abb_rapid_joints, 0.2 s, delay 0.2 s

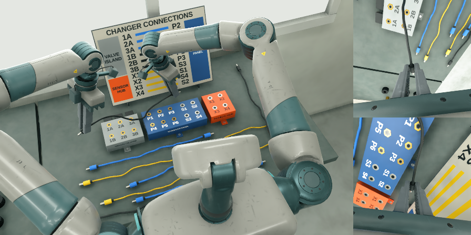R joints 106 14 -113 82 -77 87 -47, 660 -95 65, -2 -24 -97, 93 34 -10, 13. L joints 127 35 -118 110 -64 94 -2, 516 247 184, -13 28 -95, -92 -40 1, 13. Torso joints 597. Base. Camera -184 139 1053, 58 -16 -80, -32 -95 -4
T_ROB_R: MoveAbsJ [106.5,13.5,-112.8,81.9,-76.6,86.9,-47.2], vmax, fine, tool0;
T_ROB_R: g_MoveTo 13.4;
T_ROB_L: MoveAbsJ [126.6,34.8,-118.2,109.9,-63.9,93.9,-2.1], vmax, fine, tool0;
T_ROB_L: g_MoveTo 13.3;
Set_torso [596.9];
Set_base [0.0,0.0,0.0];

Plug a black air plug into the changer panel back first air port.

T_ROB_R: MoveAbsJ [107.7,22.6,-103.3,82.9,-65.9,84.0,-50.3], vmax, fine, tool0;
T_ROB_R: g_MoveTo 0.0;
T_ROB_L: MoveAbsJ [122.8,54.9,-111.4,119.7,-68.0,71.9,-8.1], vmax, fine, tool0;
T_ROB_L: g_MoveTo 0.0;
Set_base [-0.1,0.0,0.0];
